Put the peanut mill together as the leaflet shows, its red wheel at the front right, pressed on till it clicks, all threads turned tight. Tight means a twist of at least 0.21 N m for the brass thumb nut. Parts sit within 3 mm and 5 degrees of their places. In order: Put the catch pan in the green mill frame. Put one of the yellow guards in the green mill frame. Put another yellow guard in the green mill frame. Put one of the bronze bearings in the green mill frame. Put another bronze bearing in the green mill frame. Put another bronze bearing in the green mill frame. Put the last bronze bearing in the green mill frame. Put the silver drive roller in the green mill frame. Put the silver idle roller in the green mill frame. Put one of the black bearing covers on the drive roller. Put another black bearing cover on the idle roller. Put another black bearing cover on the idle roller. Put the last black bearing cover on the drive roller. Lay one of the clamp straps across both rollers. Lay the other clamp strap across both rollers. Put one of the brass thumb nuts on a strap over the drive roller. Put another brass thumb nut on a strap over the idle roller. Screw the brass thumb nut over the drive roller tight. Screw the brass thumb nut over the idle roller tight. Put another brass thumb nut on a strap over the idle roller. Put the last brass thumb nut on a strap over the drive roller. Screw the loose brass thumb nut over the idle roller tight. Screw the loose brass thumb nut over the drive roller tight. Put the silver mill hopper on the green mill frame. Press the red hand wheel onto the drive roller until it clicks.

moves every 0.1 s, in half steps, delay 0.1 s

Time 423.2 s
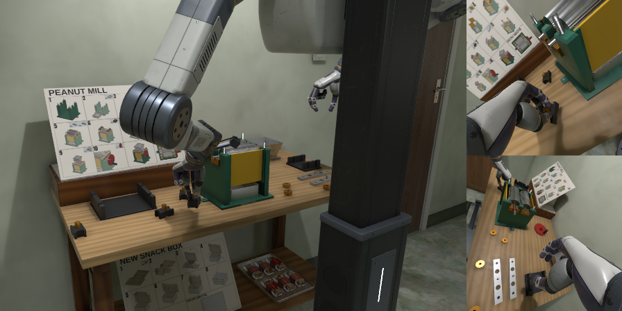C516 R586556598499600500400499504039t515520624i523573625m506573625r490541566l478539559e665467555 L475607506500600500549500413004t515462623i525442625m506445624r490459558l479460552e470531407

Lt500492498i498507498m500503499r500499499l500499499
L499498503t500496499i499505499m500501500
L496486511500496500500i499505498r500499499
L489470525502492499500t500496499i499504498m501500500r499499500e493506514
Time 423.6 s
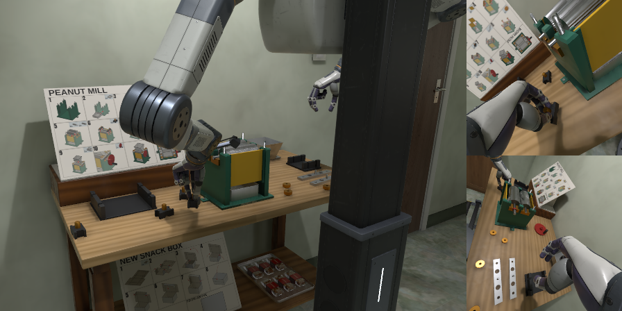C516 R586556598500600500400499504039t515520624i523573625m506573625r490541566l478539559e665467555 L475606506500600500549500413005t515464624i524442626m506445625r490458556l478458551e470531407

L482450543502484499500t500498499m500499500r499499501l500500501e493512527
L476430559503478501500t499499499i499503499r500500502l500501502
L476412572501472502500m500499500r500500502
L482402576501468502500t500494499i499505499m500501500
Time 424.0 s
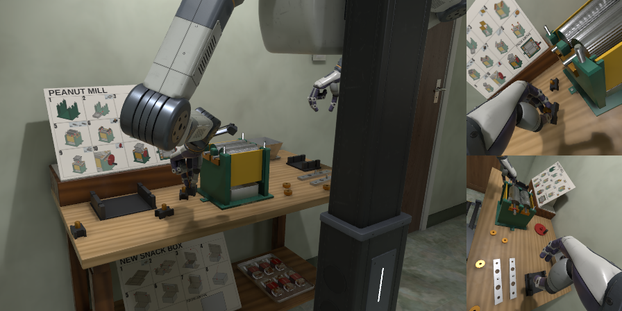C516 R586556598500600500400500504039t515520624i523573625m506573625r490541566l478539559e665467555 L471595515499600502559502419007t514465624i524442625m506444625r490458558l478459552e470535415

L505404570503462501500t501489497i498507498m500503499
L525416555503462501500t502487496i498508497m500505498r500500499l501499499e554538581
L536436536503468501500i498509497r500499498e552528566
L533460520501476502500t501492498i499507498m500504499l500499498e541518547
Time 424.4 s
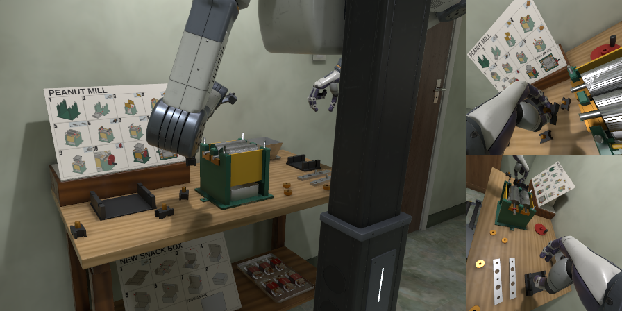C516 R586556598500600500400500504039t515520624i523573625m506573625r490541566l478539559e665467555 L472577528499600503577503436005t514463624i524443625m506445625r490458558l478459552e480542430

L529476511501482502500t501494498m500503499
L527480507501486502500t501495499i499506498m500502499r500500499
L536478508501484502500t501496499i499505498m500500499l500500501
L545474508500480500500t501497500i499503499m501500500r500501501l501501502
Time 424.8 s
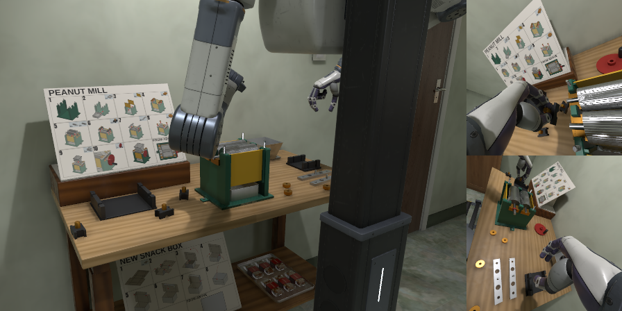C516 R586556598500600500400500504039t515520624i523573625m506573625r490541566l478539559e665467555 L478572530498600503584504445005t514464624i524443626m506445625r490457556l478458551e485544434

L561470510500476500500t501498499m500499500r500501503l501501503
L567476507501478502500i499502499r500501504l501501503
L552496503501486502500t501499499r500501504l500501503
L528516498t501499500i499502499
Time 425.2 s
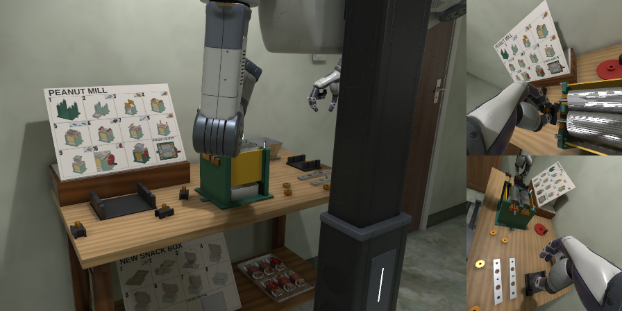C516 R586556598500600500400500504039t515520624i523573625m506573625r490541566l478539559e665467555 L489567532497600504591505459006t514465624i524443626m506444625r490458559l479459554e497546442

L508518499t501494499i499504499m500501500
Lt502489497i498506498m500503499r500500499l501500499
Lt502488497m500504499r500500497l501499498
Lt501491498
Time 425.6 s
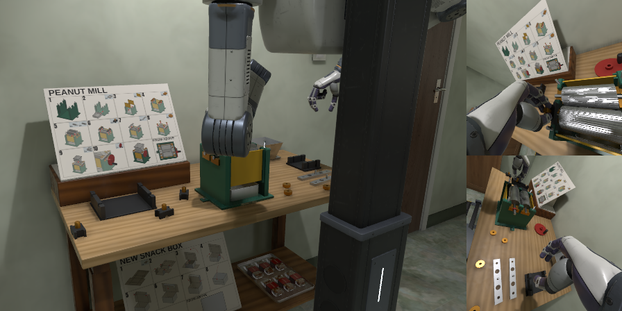C516 R586556598500600500400500504039t515520624i523573625m506573625r490541566l478539559e665467555 L492569532496600504592505461006t515464624i524443625m506444625r490459561l478460556e500546442

Lt501494498i499505498m500503499r500499497l500499498
Lt501496498m500502499l500499498
Lt500498499i500503499m501500500r500499500l500500499
L497500499497502499500r500500502l500501501
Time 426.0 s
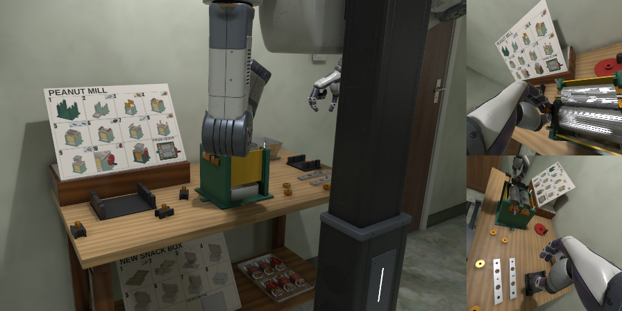C516 R586556598499600500400499504039t515520624i523573625m506573625r490541566l478539559e665467555 L492569532496600504592505461006t515465624i524443625m506445625r490458558l478459552e500546442

L497500499497506497500t500495499m500501500l500501502
L498500501497506497500t501494499i499504499m500502499
L498504501497506497500l501500500
L498512501t501496499r500500499
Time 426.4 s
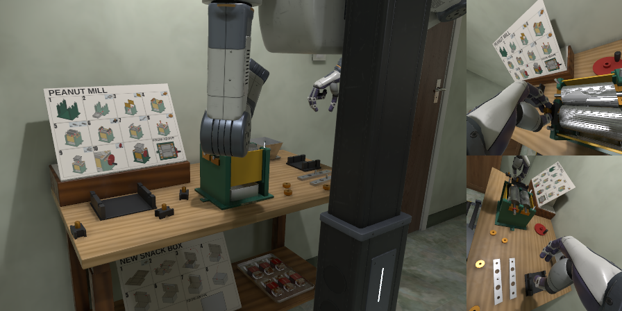C516 R586556598500600500400499504039t515520624i523573625m506573625r490541566l478539559e665467555 L492569532498600502591503458006t515465624i524443625m506444625r490458560l478460554e499546442

L498518501t500497499i499503499m500501500r499500500e490500498
L500522500t500498499i499502499r500501501l500500501
L500524500m499500500r500501502l500500502
L502526499t500498500r500501502l500501502
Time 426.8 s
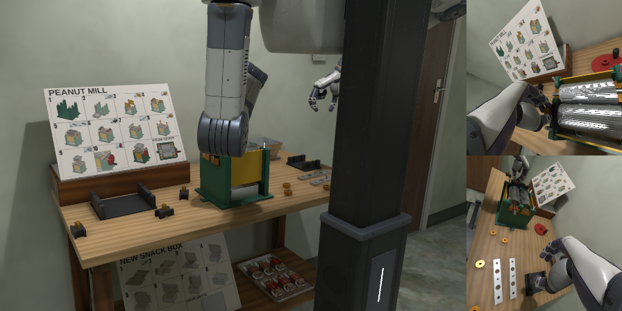C516 R586556598500600500400500504039t515520624i523573625m506573625r490541566l478539559e665467555 L492572532498600501590502457007t515466624i524443625m507444625r490458560l479460554e498546441

L500524500r500500502l500501502
L500514500t501495499m501501499
Lt501496499l501500500
Lt500497499
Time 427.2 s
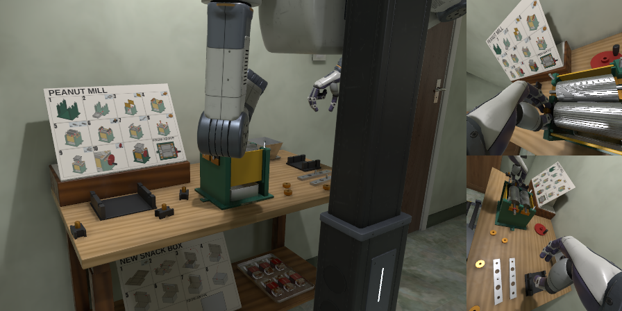C516 R586556598499600500400499504039t515520624i523573625m506573625r490541566l478539559e665467555 L492577532498600501590502457007t515465625i524442625m506444625r490459562l478461556e498546440

Lt500499499m500501500
hold
Lt500499500i500501500m499500500
Lt500500501i500499500m500499500
L500498500t500502500i500497500m500497500
Lt500504500i500496500m501495500
L500490500t500504500i500496500
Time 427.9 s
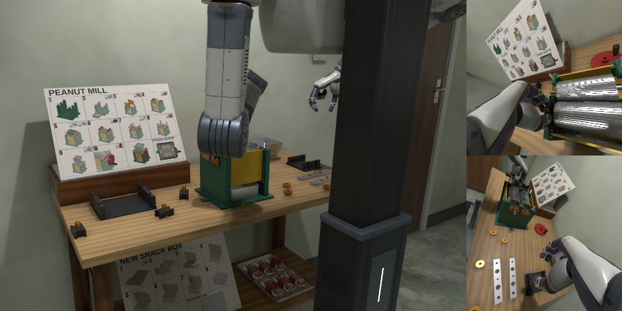C516 R586556598499600500400499504039t515520624i523573625m506573625r490541566l478539559e665467555 L492577532498600501590502457012t515467624i524439625m506441625r490459562l479461556e498546440

L500478500i500498500m500496500r500500501l500500501
L500468500r500500502l500500502
L500464500
L500472500r500500502l500500502
